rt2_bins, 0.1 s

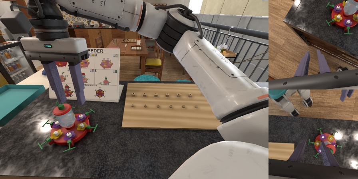R 460 -88 222, -6 8 -100, 73 69 1, 50. L 398 168 114, 39 -5 -92, -12 -99 0, 26. Base. Head -40 34. Camera 137 -58 438, 63 -53 -56, -65 -76 0

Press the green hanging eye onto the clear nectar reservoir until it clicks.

0 128 128 128 128 128 128 156 128 128 128 128 128 128 203 128 128 128 128 128
